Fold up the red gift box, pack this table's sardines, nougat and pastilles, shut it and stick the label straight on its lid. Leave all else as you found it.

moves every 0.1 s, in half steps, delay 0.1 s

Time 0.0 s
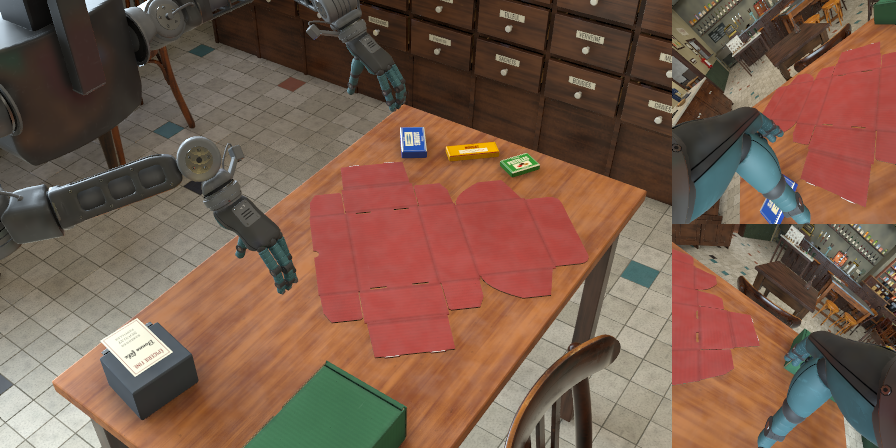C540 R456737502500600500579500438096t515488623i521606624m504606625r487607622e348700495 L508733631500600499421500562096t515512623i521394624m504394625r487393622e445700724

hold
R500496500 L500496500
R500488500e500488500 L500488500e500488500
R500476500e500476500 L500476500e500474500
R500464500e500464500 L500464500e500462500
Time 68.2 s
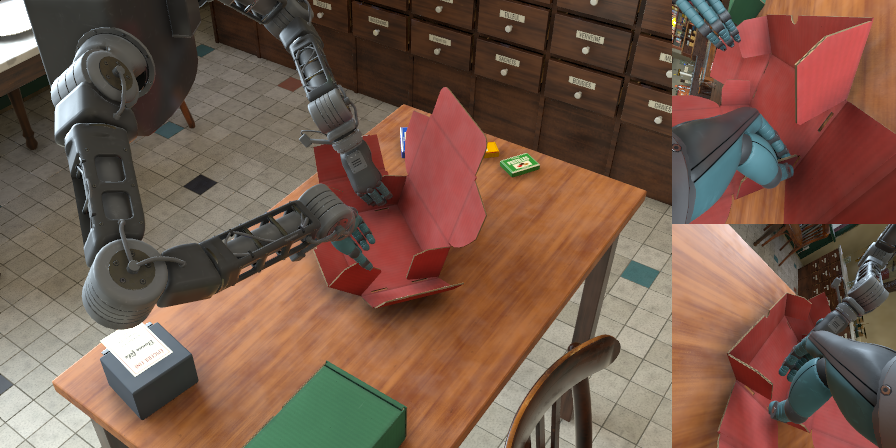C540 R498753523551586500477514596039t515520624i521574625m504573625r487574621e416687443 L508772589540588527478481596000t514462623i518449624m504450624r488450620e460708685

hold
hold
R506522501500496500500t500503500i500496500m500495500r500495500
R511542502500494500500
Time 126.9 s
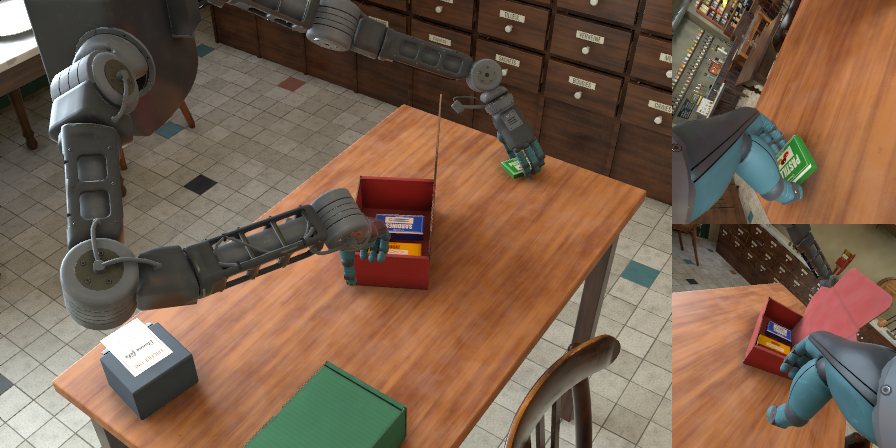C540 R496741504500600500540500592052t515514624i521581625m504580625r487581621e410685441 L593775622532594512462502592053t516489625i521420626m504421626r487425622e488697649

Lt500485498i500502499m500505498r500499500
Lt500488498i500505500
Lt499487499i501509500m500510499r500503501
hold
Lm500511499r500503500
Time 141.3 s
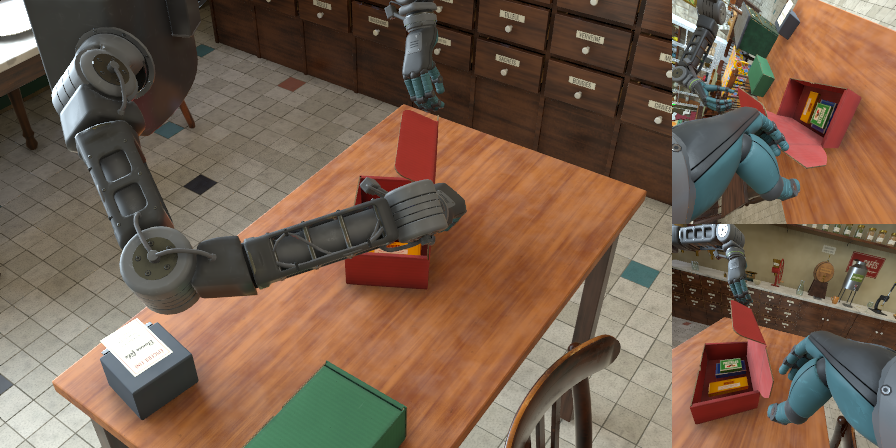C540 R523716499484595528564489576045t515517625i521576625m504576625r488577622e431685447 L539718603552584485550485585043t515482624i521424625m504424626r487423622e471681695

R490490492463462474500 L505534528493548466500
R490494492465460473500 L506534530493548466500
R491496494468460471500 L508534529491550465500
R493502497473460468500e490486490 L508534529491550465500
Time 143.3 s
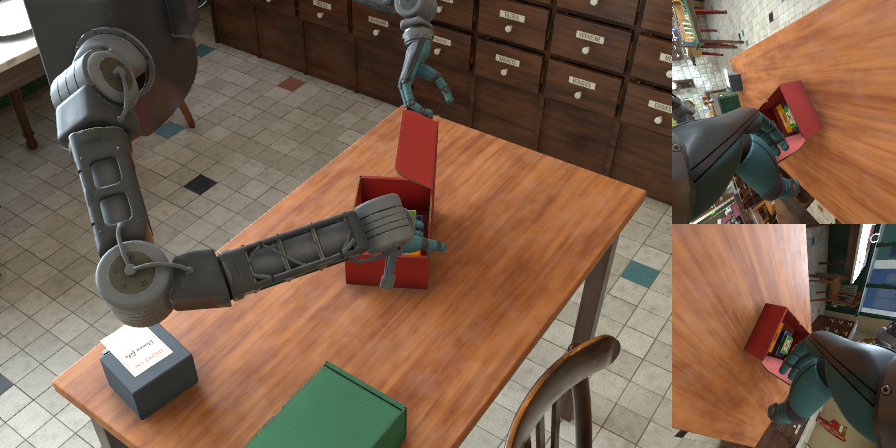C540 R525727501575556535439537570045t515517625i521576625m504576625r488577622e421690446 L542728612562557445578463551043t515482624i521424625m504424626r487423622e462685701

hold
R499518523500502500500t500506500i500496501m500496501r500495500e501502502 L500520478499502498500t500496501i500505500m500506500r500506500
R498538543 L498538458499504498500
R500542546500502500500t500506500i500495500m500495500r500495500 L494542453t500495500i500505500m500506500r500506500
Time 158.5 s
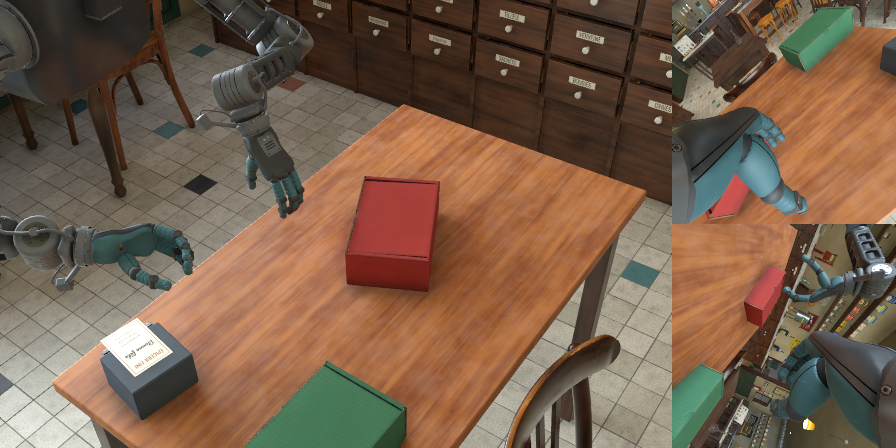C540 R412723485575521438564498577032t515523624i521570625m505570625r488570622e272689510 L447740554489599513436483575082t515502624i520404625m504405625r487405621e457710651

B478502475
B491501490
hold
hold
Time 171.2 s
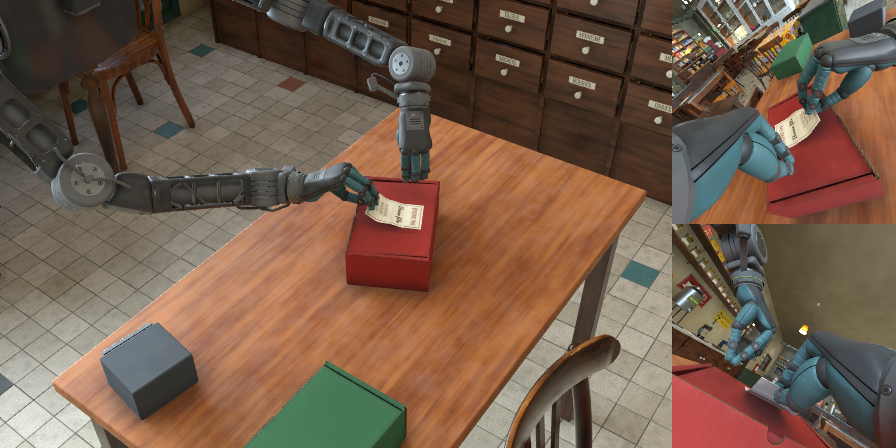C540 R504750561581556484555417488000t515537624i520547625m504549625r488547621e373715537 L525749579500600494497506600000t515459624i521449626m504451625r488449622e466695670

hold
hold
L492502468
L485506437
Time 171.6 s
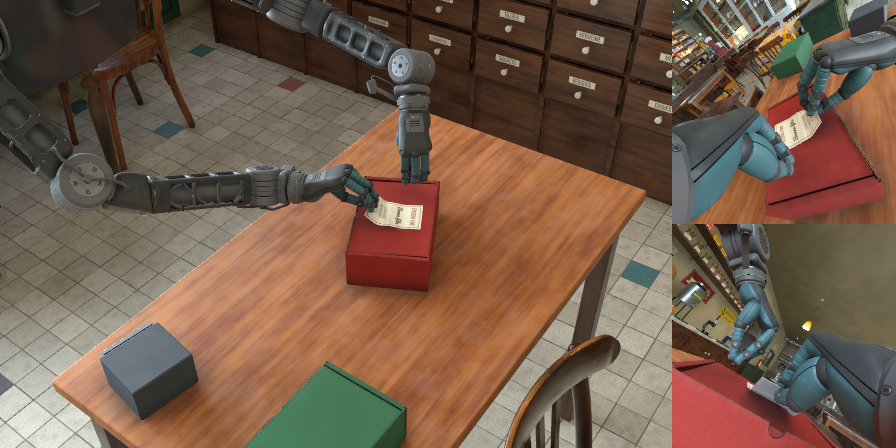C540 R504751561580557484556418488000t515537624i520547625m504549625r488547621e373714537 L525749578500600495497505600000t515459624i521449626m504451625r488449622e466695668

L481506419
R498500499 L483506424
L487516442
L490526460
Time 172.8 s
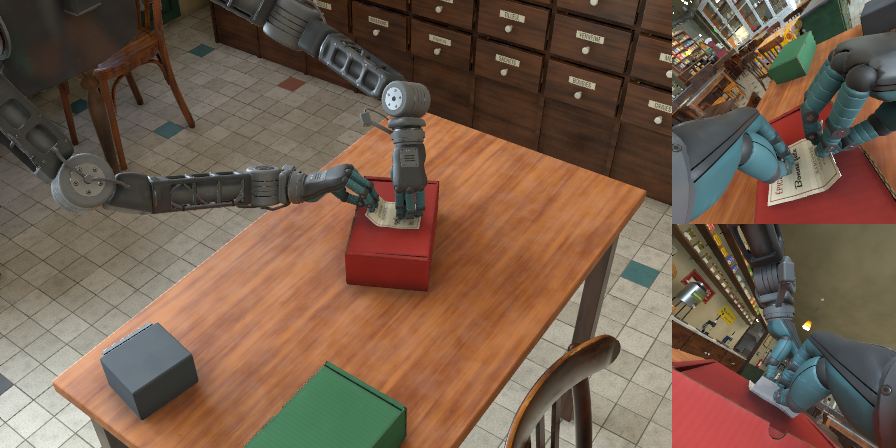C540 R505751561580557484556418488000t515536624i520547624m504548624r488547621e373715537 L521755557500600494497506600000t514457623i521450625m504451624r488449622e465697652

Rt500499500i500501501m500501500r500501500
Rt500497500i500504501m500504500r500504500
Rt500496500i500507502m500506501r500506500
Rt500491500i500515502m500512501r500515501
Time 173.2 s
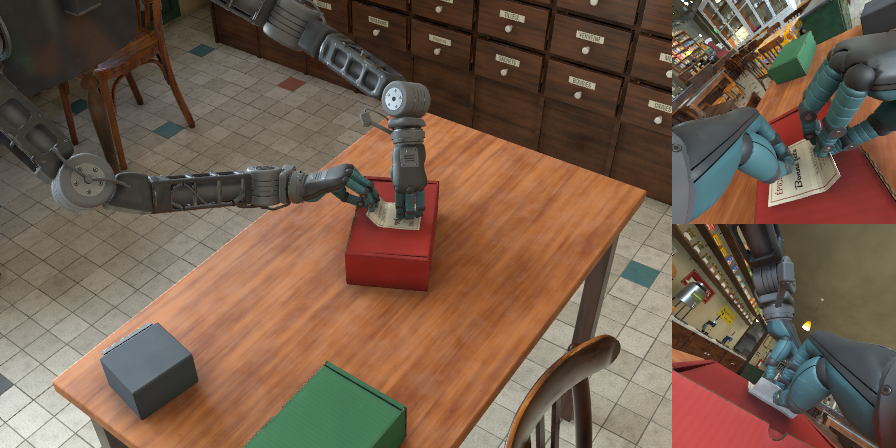C540 R505751561580557484556418488002t515532624i520549625m504550624r488549620e373715537 L521755557500600494497506600000t514457623i521450625m505451624r488449622e465697652

Rt500492500i500514502m500511501r500512501
Rt501493499i500509499r500509501
hold
Ri501501499m500502500r500502500
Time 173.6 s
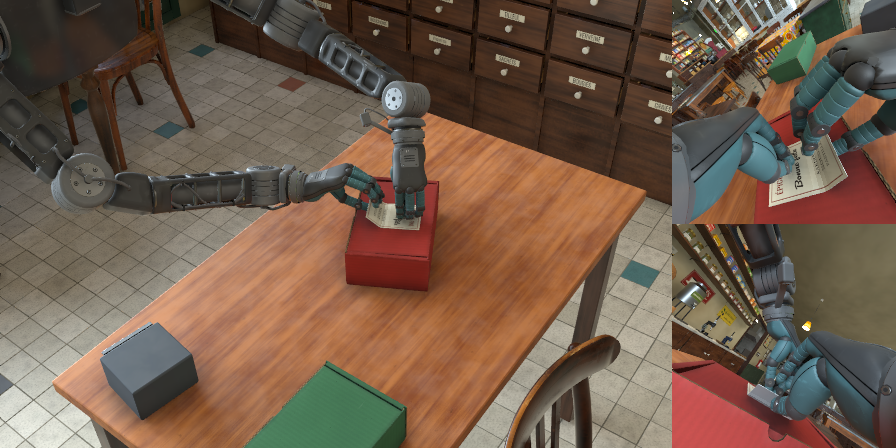C540 R505751561580557484556418488024t515523624i520562626m504562625r488563622e373715537 L521755558500600494497506600000t514457623i521450625m505450625r488449622e465697652

hold
R492504502t500501500
R487506502t501502501e499498493
R482506504e493500487
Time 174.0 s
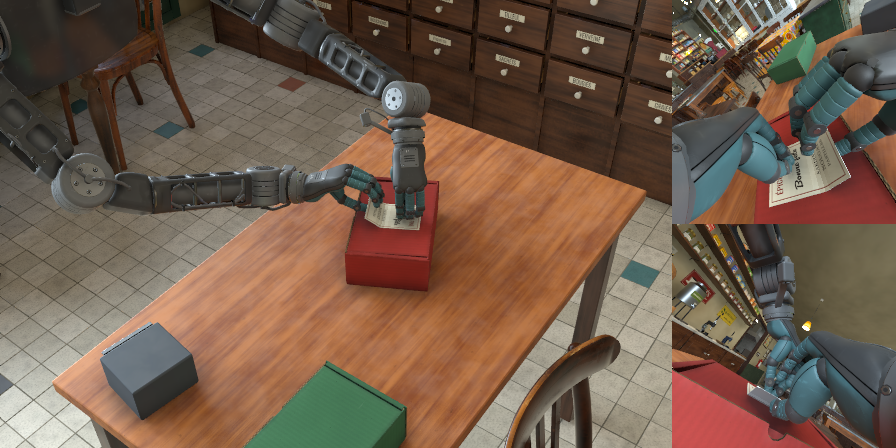C540 R504751561580557484556418488026t515522624i521563626m504563625r488564622e373715537 L521755558500600494497506600000t514457623i521450625m505450625r488449622e465697652

R476502505t500503500e487506486
R468500508t500503500e479512484
R461498508t500504499
R456492510
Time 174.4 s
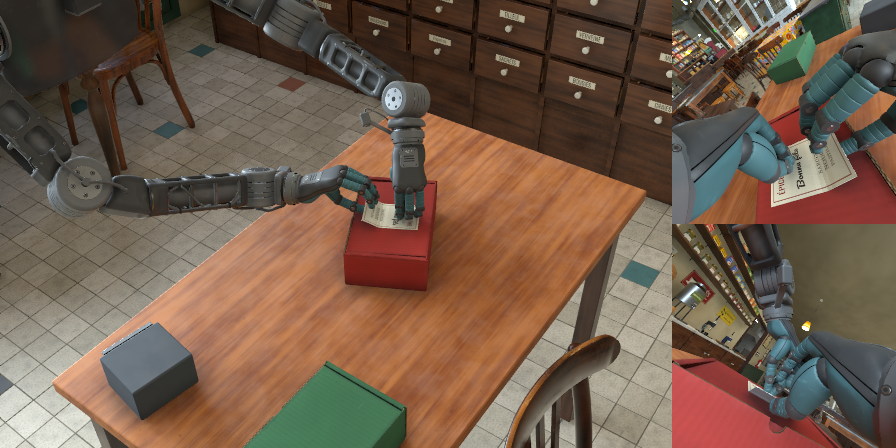C540 R501752562581557483556418488024t515524625i521563626m504563625r488564622e370716534 L520755557500600494498506600000t515457623i521450626m505451624r488449622e465697652

R452488512
R462492511
R486498501t499503500
hold
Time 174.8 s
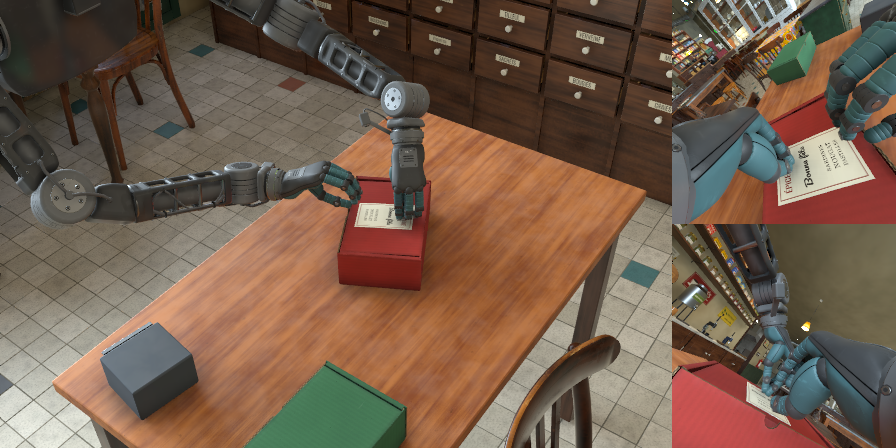C540 R493750563580557484556418488021t516527624i521563626m504563625r488564621e365718530 L520755557500600494497506600000t515457623i521449626m505451624r488449622e465697652

hold
R497502501
hold
R496502503
R496504503
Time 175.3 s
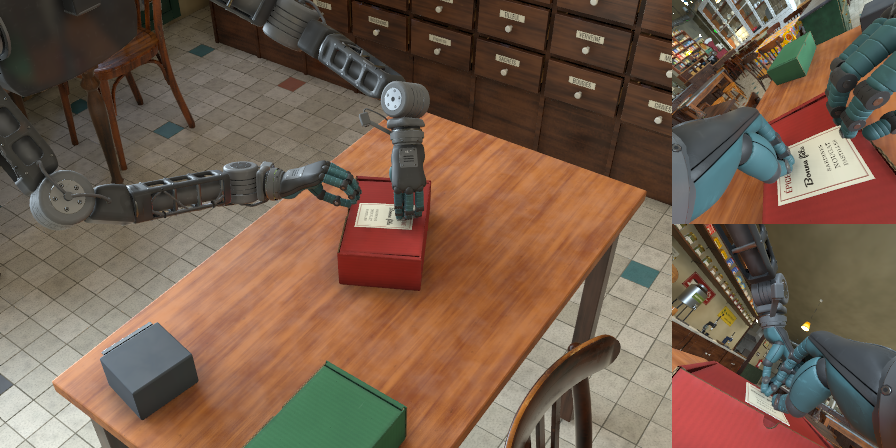C540 R493750563580557484556418488019t515530624i521563626m504563625r488564621e365718530 L520755557500600494497506600000t515457623i521449626m505451624r488449622e465697652

hold
hold
hold
R464480498t500488500i500513500m500513500r500510500 L498508503
R435462489t500485500i500516500m500514500r500511500e448506450 L494494503503498499500
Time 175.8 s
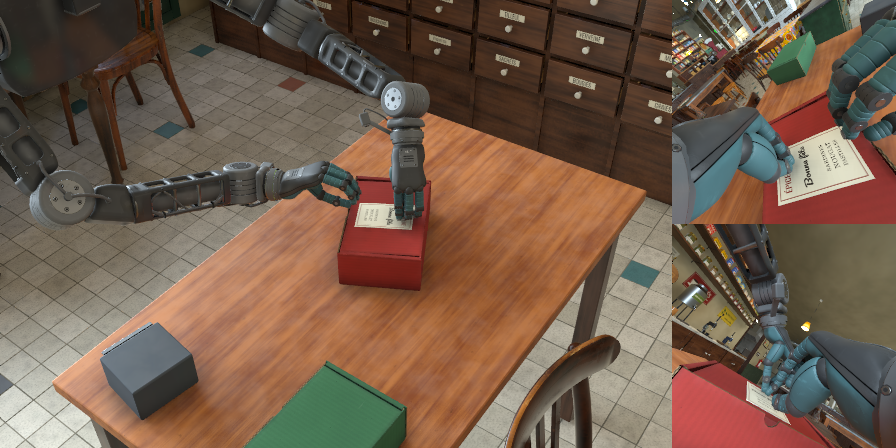C540 R493750564580557484556418488019t515530624i521564626m504564625r488564622e363719529 L520755557500600494497506600000t515457623i521449626m505451624r488449622e465697652

R436464462m500513500r500511500e446496438 L460494510
R462472437t500493500r500508500 L433498518
R479478422m500503500 L448514519
R486482419 L478520506
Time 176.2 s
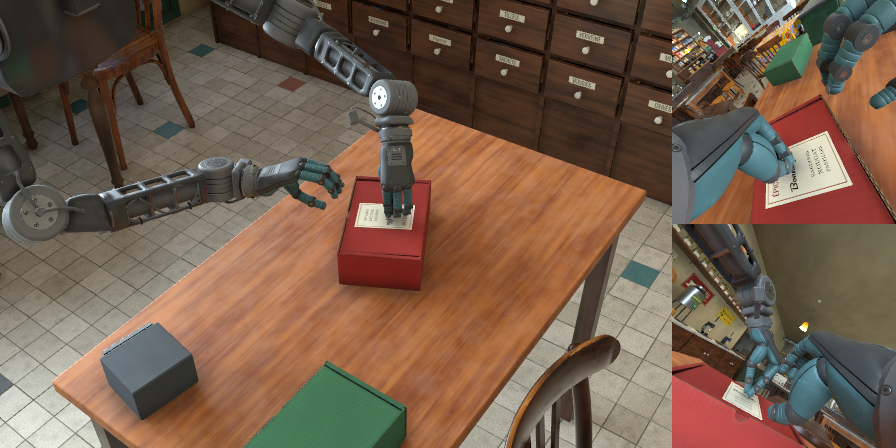C540 R482743555580557484556418488049t515515624i521579626m504579625r487578622e352717516 L511755560501600495497505600000t514457623i521449626m505451624r488449622e464699661

R489484414 L497506498
R489484414r500501500 L491494504
R486488414e474472456 L469492526
R488486422 L451498546t502493498i499506498m500502500
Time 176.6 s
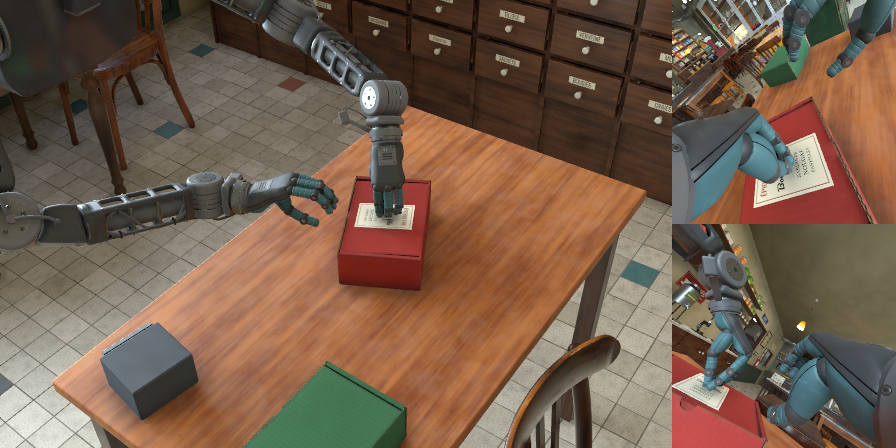C540 R479739537580557484556418488050t515514624i521579626m504579625r487580622e346712507 L509755561500600495497505600000t514457623i521450626m505451624r488449622e464699665

R494490453 L464514540500498500500t502491497i499507497m500502499
R497498485 L485522515t502490497i499508497m500503499
L498506499t502488495i499509496
L497494494
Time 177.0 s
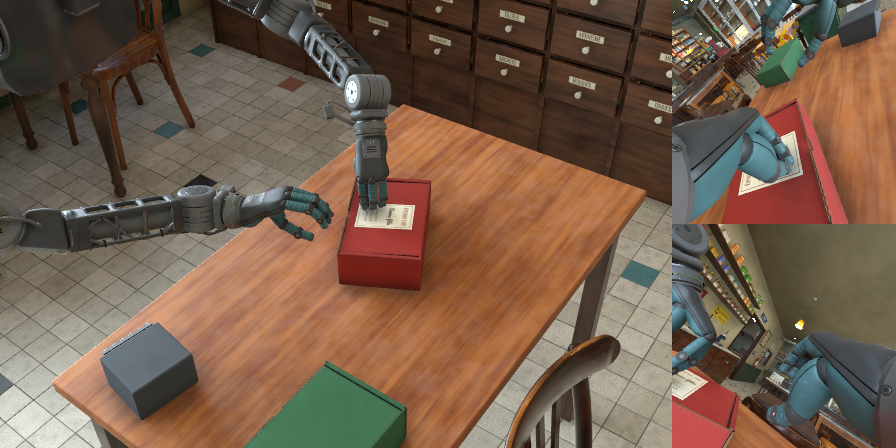C540 R478737528580557484556418488050t515514624i521579626m504579625r487580622e344710504 L503756567501600494496506600000t514457624i521449626m504451625r488449622e463700672

R498502499 L490492460
L488494427
L490510440m500503498
L498520476
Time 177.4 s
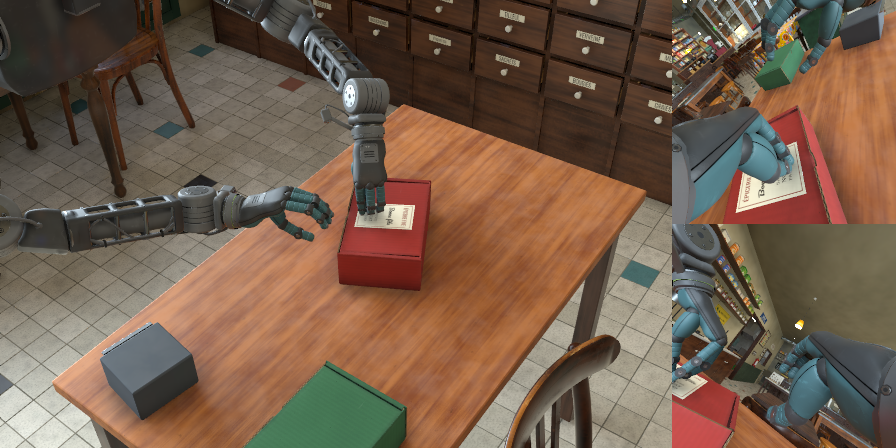C540 R478738528580557484556418488050t515514624i521579626m504579625r487580622e344710504 L501755557500600495496505600000t514457623i521449625m504451625r488449622e463701663

L501508503
L504492505500500500500
L529486498
L559482489t503489496
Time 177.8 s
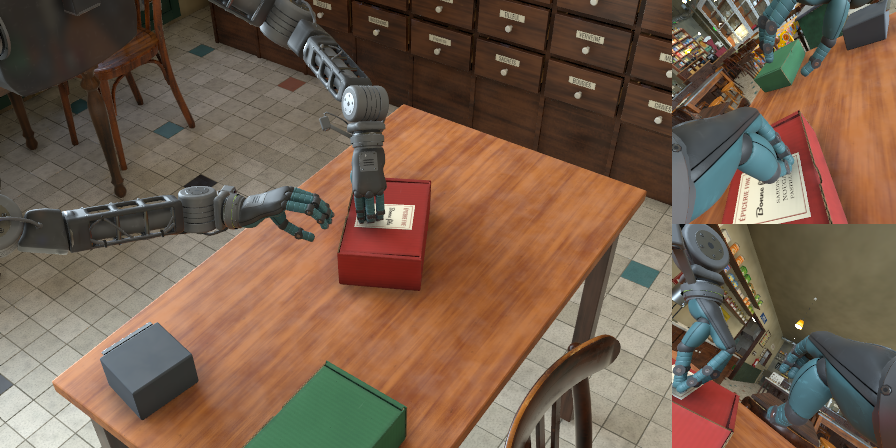C540 R478738528580557484556418488050t515514624i521579626m504579625r487580622e344710504 L502755556500600495496505600000t514456623i521449625m504451625r488449622e463701661

L572492485
L567504487
L541520493
L515524497
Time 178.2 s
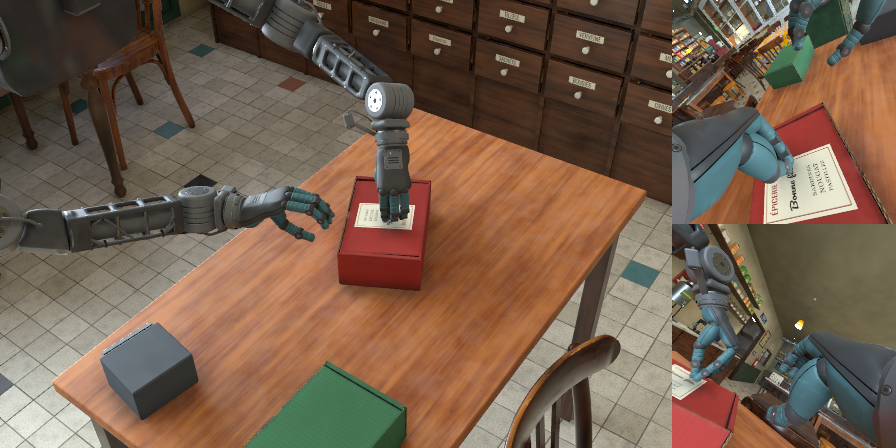C540 R478738528580557484556418488050t515514624i521579626m504579625r487580622e344710504 L516754554500600494496506600000t514457623i521449625m504451625r488449622e464698651

L502508501
L501494510e507492513
L506492542
L513494571
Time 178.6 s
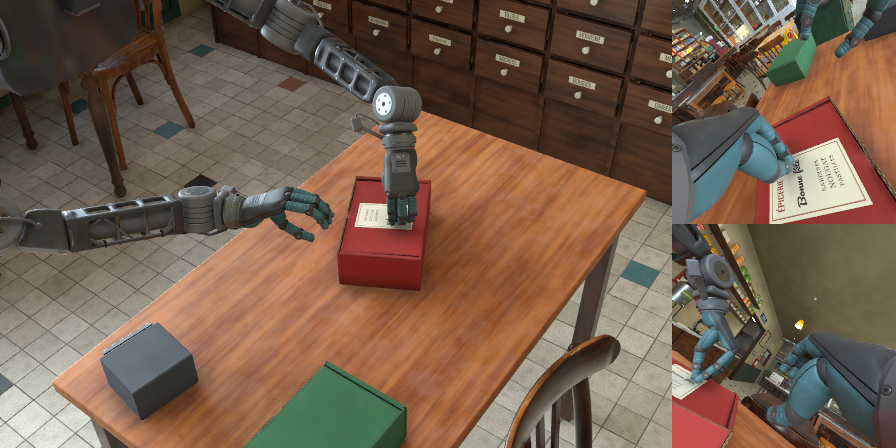C540 R478738528580557484556418488050t515514624i521579626m504579625r487580622e344710504 L516755555500600494496506600000t514457623i521449625m504451624r488449622e465697654

L510514560
L503524523
L497520496
hold
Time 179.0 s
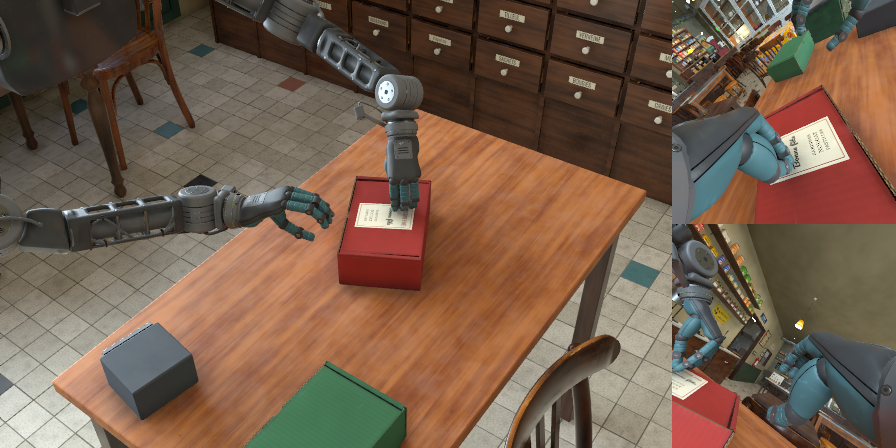C540 R478738528580557484556418488050t515514624i521579626m504579625r487580622e344710504 L519755564501600494496506600000t514457623i521450625m504451624r488449622e465698660

L495520502
hold
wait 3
R498498499
hold
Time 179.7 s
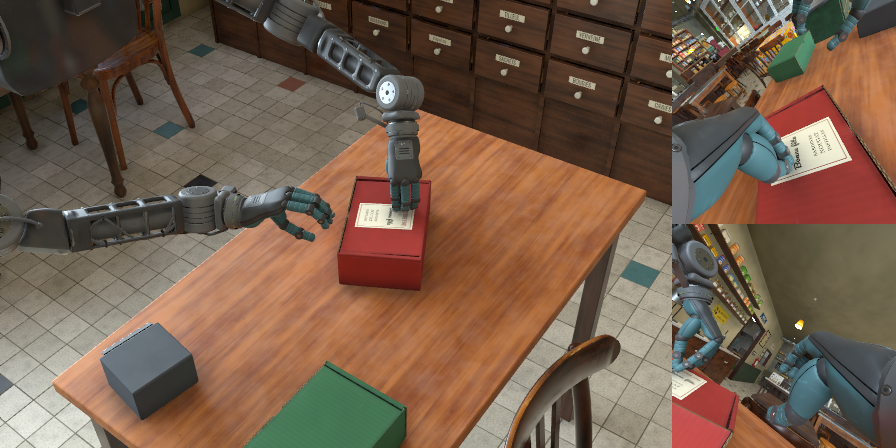C540 R478738528580557484556418488050t515514624i521579626m504579625r487580622e344710504 L519755564501600494496506600000t514457623i521450625m504451624r488449622e465698660

hold
hold
L495492502t502492497i500505498m500500499r500497500
L494464506t501507501i500491501m500492501r500491500
R498500499 L495442522t501523502i501477501m499475502r500475501
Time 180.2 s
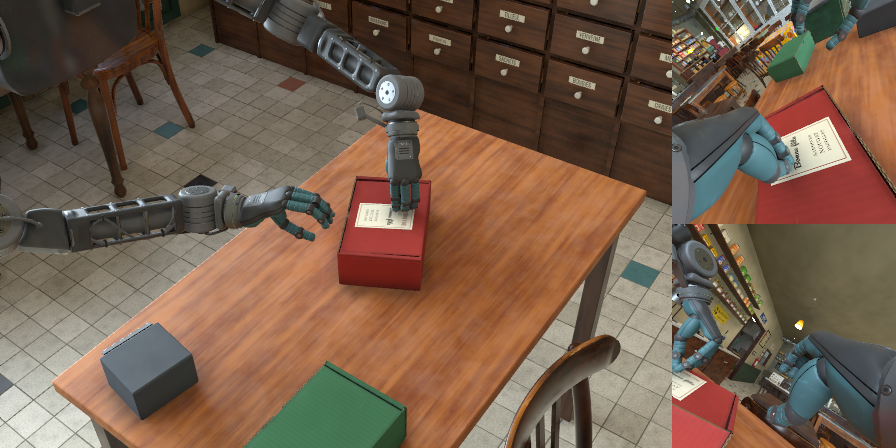C540 R478738528580557484556418488050t515514624i521579626m504579625r487580622e344710504 L518754564500600495496505600000t514456623i521449626m504450624r488448622e466697661

L496442548t501527502i500476500m499472501r500479500
L491456573t500523501i500484500m500479500r500481499
L485470584t500512499i500490499r500491499
L484476590
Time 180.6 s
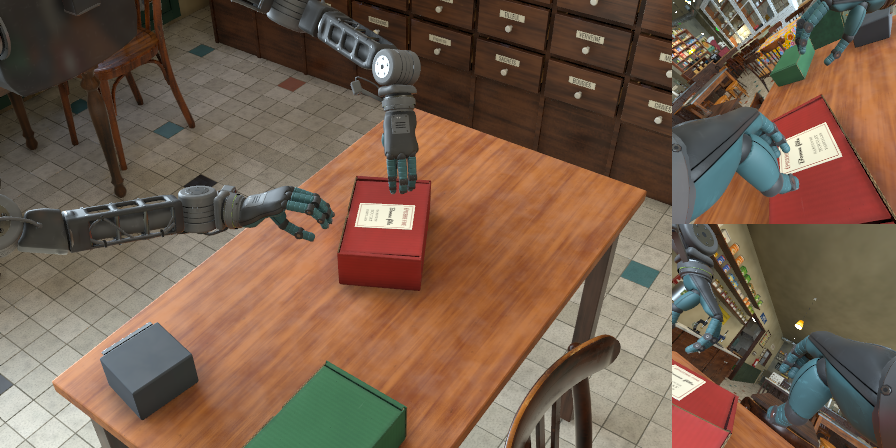C540 R478737528580557484556418488050t515514624i521579626m504579625r487580622e344710504 L516743575501600494496506600044t515483625i521425626m503422626r487423622e465694677

L486476591e489472590
L488474592e486464586
L486476591
L486476591
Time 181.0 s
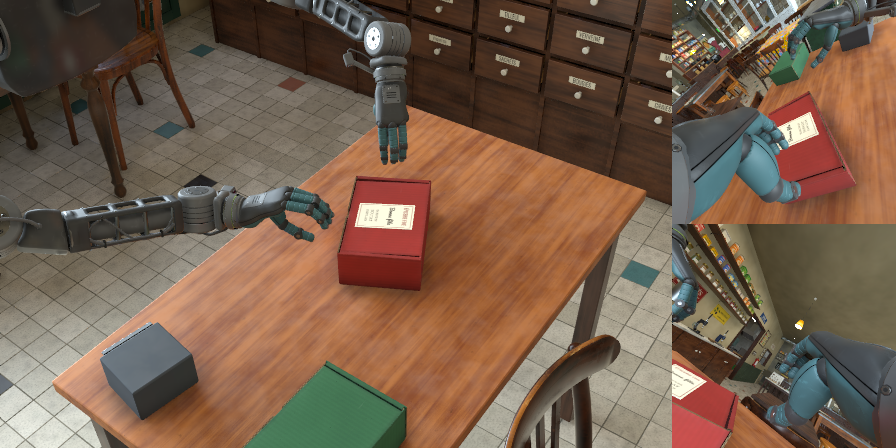C540 R478737528580557484556418488050t515514624i521579626m504579625r487580622e344710504 L513737594501600494496506600050t515486624i521421625m504421626r487420621e462687696

L485478584
L491484552
hold
L501500498
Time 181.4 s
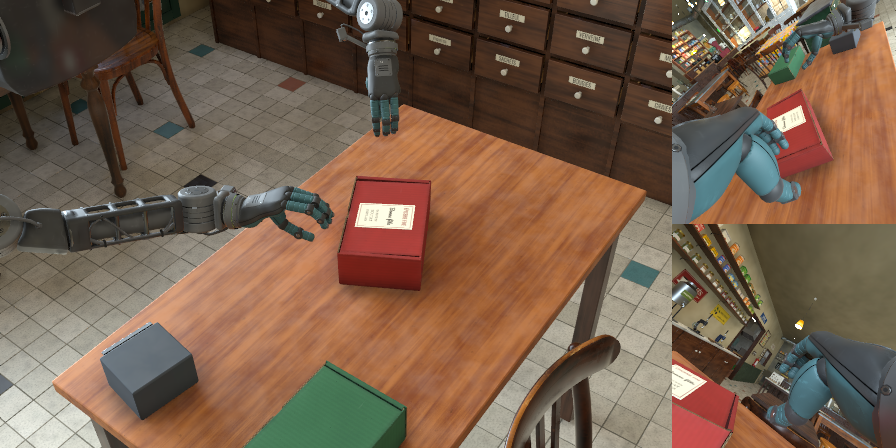C540 R478738528580557484556418488050t515514624i521579626m504579625r487580622e344710504 L511734608501600494496506600050t515486624i521421625m504421626r487420621e458681706

hold
hold
hold
hold
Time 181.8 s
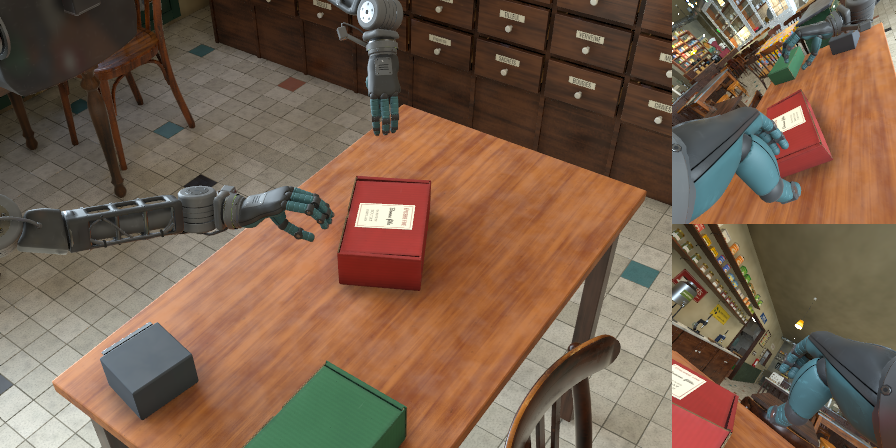C540 R478737528580557484556418488050t515514624i521579626m504579625r487580622e344710504 L511734608501600494496506600050t515486624i521421625m504421626r487420621e459681705

hold
hold
hold
hold
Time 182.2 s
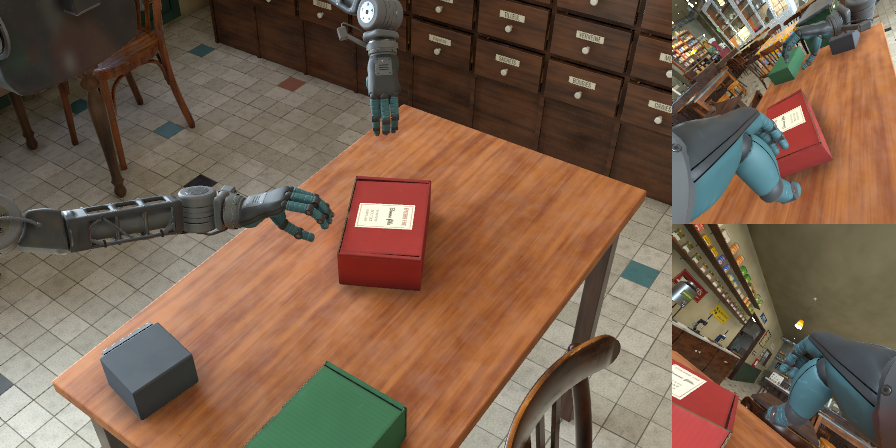C540 R478737528580557484556418488050t515514624i521579626m504579625r487580622e344710504 L511734608501600494496506600050t515486624i521421625m504421626r487420621e459681705

hold
hold
hold
hold
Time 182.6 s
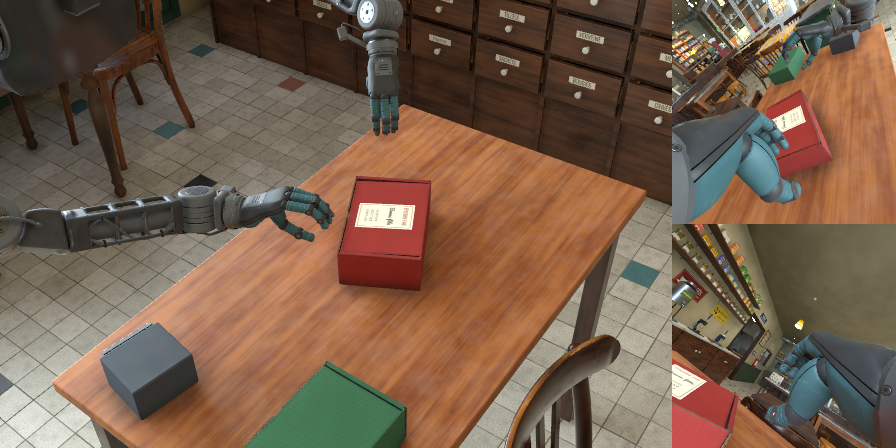C540 R478737528580557484556418488050t515514624i521579626m504579625r487580622e344710504 L511734608501600494496506600050t515486624i521421625m504421626r487420621e459681705

done
